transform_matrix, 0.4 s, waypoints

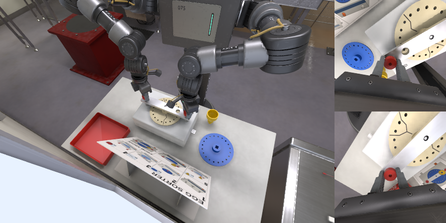R 455 -144 162, 0 0 -100, 63 77 0, 31. L 480 85 161, 0 0 -100, -78 -63 0, 31. Base. Camera 867 177 787, -49 -24 -84, -36 93 -6
right matrix: -0.774 0.633 -0.004 0.455 0.633 0.774 0.001 -0.144 0.003 -0.002 -1.000 0.162; gripper: 0.031
left matrix: 0.631 -0.776 0.000 0.480 -0.776 -0.631 -0.001 0.085 0.001 0.001 -1.000 0.161; gripper: 0.031
base: 0.000 0.000 0.000

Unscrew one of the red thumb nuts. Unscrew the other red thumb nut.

right matrix: -0.935 0.355 0.003 0.455 0.355 0.935 0.003 -0.144 -0.002 0.004 -1.000 0.162; gripper: 0.042
left matrix: 0.845 -0.535 0.000 0.480 -0.535 -0.845 -0.001 0.085 0.001 0.001 -1.000 0.162; gripper: 0.042
